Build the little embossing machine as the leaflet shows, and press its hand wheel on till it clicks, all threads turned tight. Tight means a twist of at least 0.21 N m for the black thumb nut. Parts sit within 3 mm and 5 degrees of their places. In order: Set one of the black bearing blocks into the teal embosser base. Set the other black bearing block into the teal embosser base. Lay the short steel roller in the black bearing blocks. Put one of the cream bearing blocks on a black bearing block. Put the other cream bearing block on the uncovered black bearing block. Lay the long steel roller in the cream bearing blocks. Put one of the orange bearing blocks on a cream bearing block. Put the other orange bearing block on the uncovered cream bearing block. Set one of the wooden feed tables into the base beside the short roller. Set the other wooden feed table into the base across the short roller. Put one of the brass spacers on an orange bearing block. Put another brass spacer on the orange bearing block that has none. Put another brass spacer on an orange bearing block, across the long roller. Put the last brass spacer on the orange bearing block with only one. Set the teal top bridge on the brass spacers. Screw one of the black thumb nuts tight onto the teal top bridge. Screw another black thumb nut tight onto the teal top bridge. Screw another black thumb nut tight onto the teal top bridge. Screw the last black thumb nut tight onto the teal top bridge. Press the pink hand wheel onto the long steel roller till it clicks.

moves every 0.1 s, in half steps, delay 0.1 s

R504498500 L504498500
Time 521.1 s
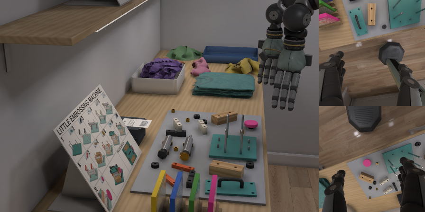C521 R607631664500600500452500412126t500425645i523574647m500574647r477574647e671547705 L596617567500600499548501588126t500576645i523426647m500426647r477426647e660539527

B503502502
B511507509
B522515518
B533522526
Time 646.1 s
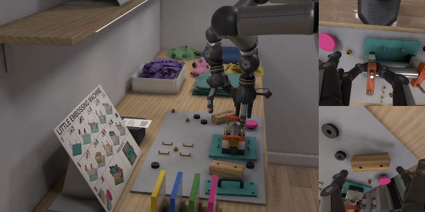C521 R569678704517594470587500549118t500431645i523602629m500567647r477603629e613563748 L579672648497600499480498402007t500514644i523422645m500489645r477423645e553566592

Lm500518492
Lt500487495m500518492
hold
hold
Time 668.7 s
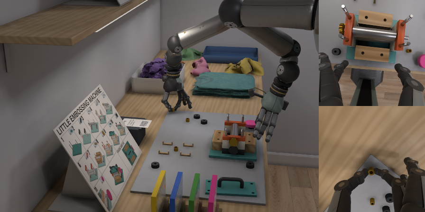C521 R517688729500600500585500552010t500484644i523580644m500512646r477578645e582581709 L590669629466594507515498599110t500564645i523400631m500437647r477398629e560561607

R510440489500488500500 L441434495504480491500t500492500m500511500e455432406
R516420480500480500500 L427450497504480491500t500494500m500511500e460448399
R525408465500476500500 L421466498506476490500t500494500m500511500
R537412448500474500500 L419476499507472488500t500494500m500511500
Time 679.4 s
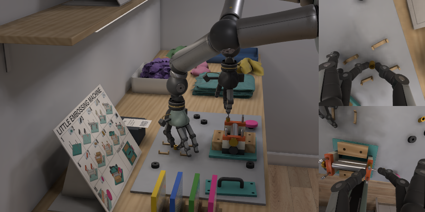C521 R564658654500600500496500600027t500477645i523602629m500522647r477602629e582550716 L514687629500600500428500569010t500515644i523418644m500488646r477421645e550574579

R450490576 L507428496500520500500
R445492581e525486535 L517410494500528498500
R444496583e521490528 L532404488500530498500
R443500581500502502500e515498519 L549408482500532500500
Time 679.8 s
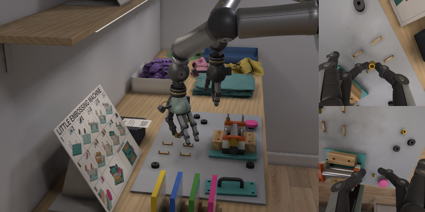C521 R553657670500600500496500600027t500477645i523602629m500522647r477602629e588548724 L516672629500600500438500579010t500515644i523418644m500488646r477421645e547563573

R445506579 L561428479500536500500
R445516581 L575448476500536498500
R452532573 L589470475500536498500
R459544561 L598486473500534498500
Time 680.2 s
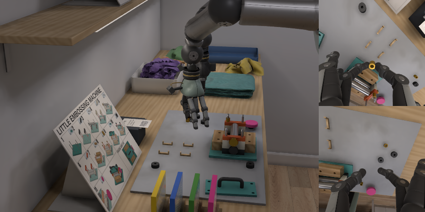C521 R541658688500600500497500600027t500477645i523602629m500522647r477602629e591548728 L529656625500600500460500592010t500515644i523418644m500488646r477421645e547550563

R468556547 L598496471500534498500
R474564537 L588500473500534498500
R485566522500502502500 L575506478500526498500e501496494
R493560512 L563508481500516498500
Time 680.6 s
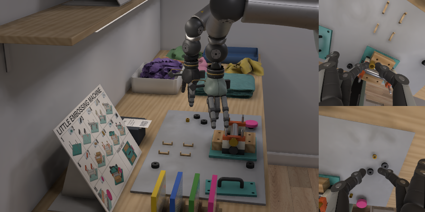C521 R533669698500600500497500600027t500477645i523602629m500522647r477602629e589556726 L547655621500600500483500598010t500515644i523418644m500488646r477421645e547548556

R497546507 L548508487500510500500
R500530502 L531510491500506500500
R501518498 L517510494
R501512498500500500500 L510508498500502498500
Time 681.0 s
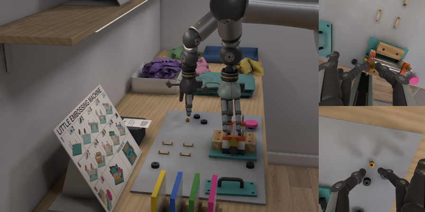C521 R531681701500600500498500600027t500477645i523602629m500522647r477602629e587563724 L559657617500600500495500600010t500515644i523418644m500488646r477421645e547548556

L504504499
hold
hold
hold
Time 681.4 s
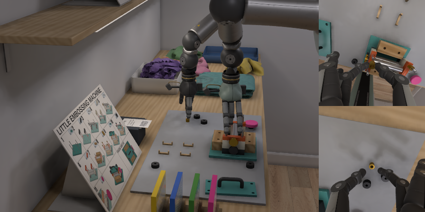C521 R531683701500600500498500600027t500477645i523602629m500522647r477602629e587564723 L560658617501600500496500600010t500515644i523418644m500488646r477421645e547549556

hold
L502500500
L498504500
L496506501
L496506501
L498506500
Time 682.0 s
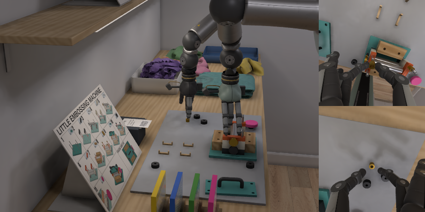C521 R531683701500600500498500600027t500477645i523602629m500522647r477602629e587564723 L559659617501600500496500600010t500515644i523418644m500488646r477421645e547550557

L500508500
L500510498
L501508498
L501508498
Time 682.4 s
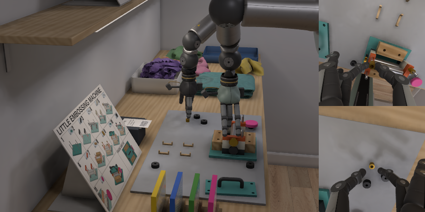C521 R531683701500600500498500600027t500477645i523602629m500522647r477602629e587564723 L559661618501600500496500600010t500515644i523418644m500488646r477421645e547551557

L502508500
L502510500
L502510500
L501510498
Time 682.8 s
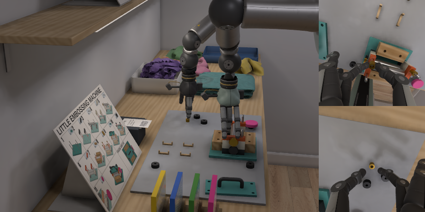C521 R531683701500600500498500600027t500477645i523602629m500522647r477602629e587564723 L559663618501600500496500600010t500515644i523418644m500488646r477421645e546553557

L503508497
L504508499
L502508500
L502510500
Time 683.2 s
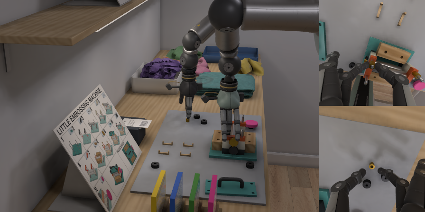C521 R531683701500600500498500600027t500477645i523602629m500522647r477602629e587564723 L559666618501600500496500600010t500515644i523418644m500488646r477421645e546554558

L502510500
L502508500
L501506498
L501504498
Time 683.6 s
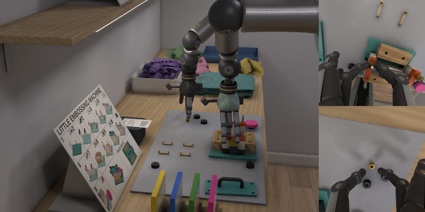C521 R531683701500600500498500600027t500477645i523602629m500522647r477602629e587564723 L559668618501600500496500600010t500515644i523418644m500488646r477421645e546556558

hold
hold
R502506500 Lt500496499m500507498
R502514500 Lt500499500m500501500
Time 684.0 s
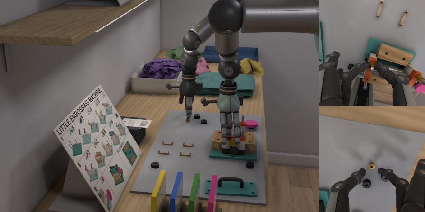C521 R531683701500600500498500600027t500477645i523602629m500522647r477602629e587564723 L559668618501600500496500600010t500515644i523418644m500488646r477421645e546556558

R502520500 Lt500501500m500499500
R502522500
R501518498 Lt500501500m500499500
R502512500 L504498499t500501500m500499500
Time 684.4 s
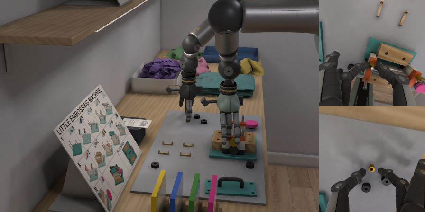C521 R531687701500600500498500600027t500477645i523602629m500522647r477602629e586567722 L559669618501600500496500600013t500517645i523418644m500486647r477421645e546557558

L504488499t500505500i500499499m500495500r500498499
L502478500t500507500i500489493m500493500r500488493
L501468498t500506500i500487492m500494500r500484491
L501462498t500503500i500487491r500484490
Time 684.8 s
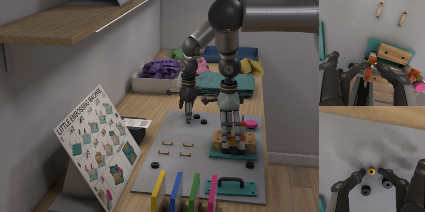C521 R531689701500600500498500600027t500477645i523602629m500522647r477602629e586568721 L559666618501600500496500600020t500520645i523416642m500482647r477419643e546555558

R501498498 L502466500i500489492r500487491
L502478500i500492493r500491493
L502488500i500494495r500494495
hold
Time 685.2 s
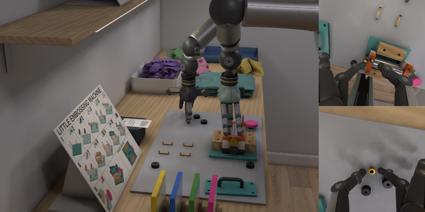C521 R531689701500600500498500600027t500477645i523602629m500522647r477602629e586568721 L559660618501600500496500600026t500523645i523401632m500479647r477401632e547551557

hold
L501500498
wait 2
R502500500
hold
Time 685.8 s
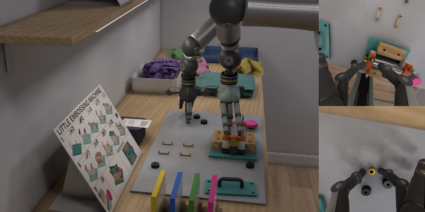C521 R531689701500600500498500600027t500477645i523602629m500522647r477602629e586568721 L559659618501600500496500600027t500523645i523398629m500479647r477398630e547551556

R502502500t500501500m500498500
Rt500505500m500495500
hold
R503500497m500495500
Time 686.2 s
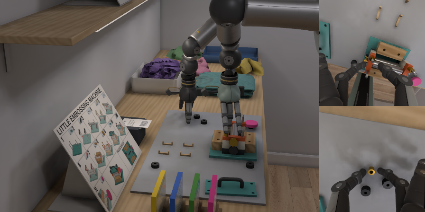C521 R531690702500600500498500600024t500479645i523602629m500520647r477602629e586569721 L559659618501600500496500600027t500523645i523398629m500479647r477398629e547551556

Rt500505500m500495500
Rm500495500
Rt500504500m500495500
Rt500505500m500495500
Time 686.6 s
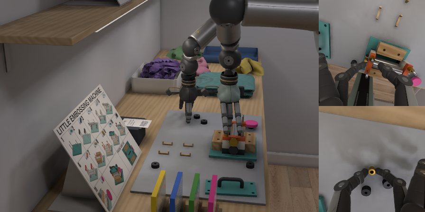C521 R531690701500600500498500600014t500483645i523602629m500515647r477602629e586569721 L559660618501600500496500600027t500523645i523398629m500479647r477398629e547551556

Rt500500501m500499500
R502500500t500503499m500494498r500499501
Rt500505497i500497503m500489495r500494505
Rt500508496i500493506m500486494
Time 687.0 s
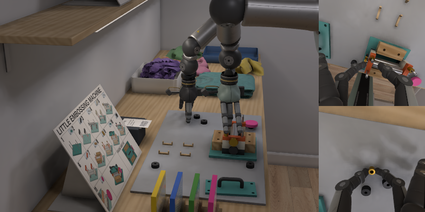C521 R531689701500600500498500600012t500484645i523602629m500514647r477602629e586569721 L559659618501600500496500600027t500523645i523398629m500479647r477398629e547551556

Ri500492506m500488495r500494505
Rt500508497i500493506m500488495r500494505
Ri500494505r500493505
Ri500493504r500493505
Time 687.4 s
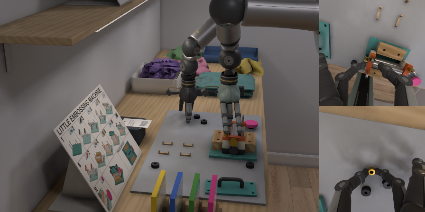C521 R531690701500600500498500600010t500485644i523594636m500512646r477595636e586569721 L559659618501600500496500600027t500523645i523398629m500479647r477398629e547551556

Ri500495504r500493504
R502496500r500493504 L501498498t500499500m500501500
R504482499 L502492489500492500500
R504464499r500494503 L501486477500484500500
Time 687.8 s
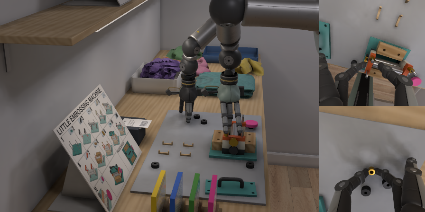C521 R531689701500600500498500600010t500485644i523586642m500512646r477586641e586569721 L559659617501600500495500600026t500523645i523398629m500479647r477398629e547551556

R505436495500506500500 L498484455500480500500e504486458
R509414488500512500500r500495502 L498486439500476500500
R521404476500514500500r500495502 L497490445500462502500
R535406467500516500500 L499494461500446502500
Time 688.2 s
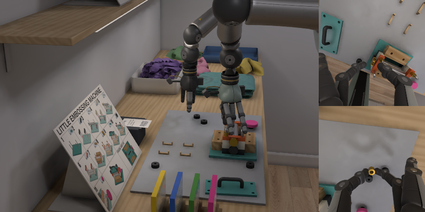C521 R532674700499600500504500600010t500485644i523587642m500512646r477580644e588560725 L558656608501600500477500597025t500522645i523398629m500480647r477398629e548548547

R548416452500518498500 L498496466500434500500
R558434441500518498500 L497498462500426500500
R566454431501520498500 L497498453500424500500e513502452
R572470423501522498500 L497498445500424500500
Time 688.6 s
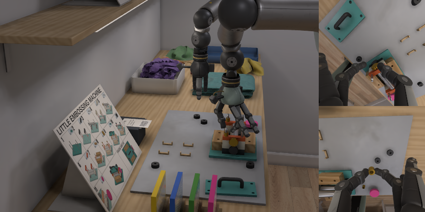C521 R543658689499600500517500599010t500485644i523587642m500512646r477578645e593550731 L557656600500600500433500574025t500522645i523398629m500480647r477398629e550550537

R575482418500520498500 L497496437500422500500
R575490418500518500500 L496498433500422500500
R578498420500518500500e480504476 L496500433500422500500
R578500420500518498500 L495502437500422500500
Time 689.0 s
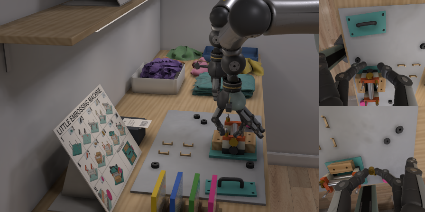C521 R557655674500600501530500595010t500485644i523587642m500512646r477578645e592550730 L556656588500600500405500531025t500522645i523398629m500480647r477398629e555551523

R572502423500520498500 L495504446498424500500
R569504428500520500500 L497508451498424500500e524506461
R562508440500512500500 L498510457500424502500e523504468
R550508451500506498500 L499510461500424502500e525510465
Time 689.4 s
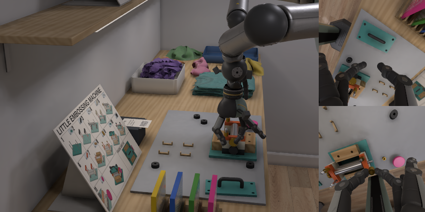C521 R574656655500600501544500590010t500485644i523587642m500512646r477578645e586552721 L555657574500600500406500466025t500522645i523398629m500480647r477398629e561553511

R537510465 L501514461500430500500
R524508478 L499522461500438500500
R512506491 L498536457500434500500
R508506498 L499548459500430500500
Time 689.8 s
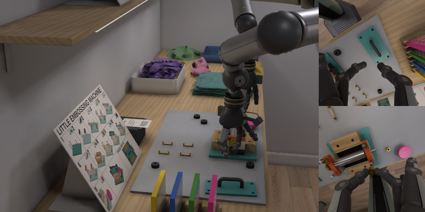C521 R581657648501600501546499589010t500485644i523587642m500512646r477578645e582555714 L554662565500600500435500424025t500522645i523398629m500480647r477398629e567556503

R504506501498502500500 L501550469500436500500
L500544484499448502500e500518500
R502498501500500500500 L501530496499462502500
R502498501 L502520501500474500500
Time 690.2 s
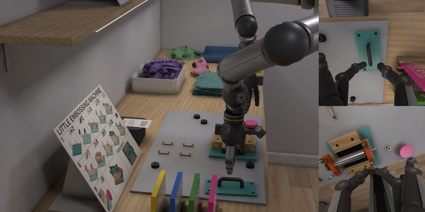C521 R581659648501600500546500589010t500485644i523587642m500512646r477578645e582556714 L554672559500600499475499403025t500522645i523398629m500480647r477398629e571562499

L502512500500484500500
L504508499500490500500
L504504501
hold
